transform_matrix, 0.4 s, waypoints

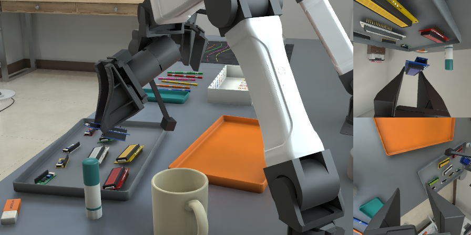R 432 -136 144, 4 41 -91, -5 91 41, 63. L 460 193 95, 46 76 -45, -80 58 16, 35. Camera -25 872 401, 42 -85 -33, -90 -44 -1
right matrix: -0.998 -0.049 0.039 0.432 -0.029 0.911 0.412 -0.136 -0.056 0.410 -0.910 0.144; gripper: 0.063
left matrix: -0.383 -0.798 0.465 0.460 -0.289 0.582 0.761 0.193 -0.878 0.157 -0.453 0.095; gripper: 0.035

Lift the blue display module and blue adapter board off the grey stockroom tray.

right matrix: -0.995 -0.078 0.057 0.450 -0.032 0.822 0.568 -0.068 -0.091 0.563 -0.821 0.157; gripper: 0.059
left matrix: -0.424 -0.581 0.695 0.443 0.045 0.753 0.657 0.170 -0.904 0.310 -0.293 0.108; gripper: 0.025
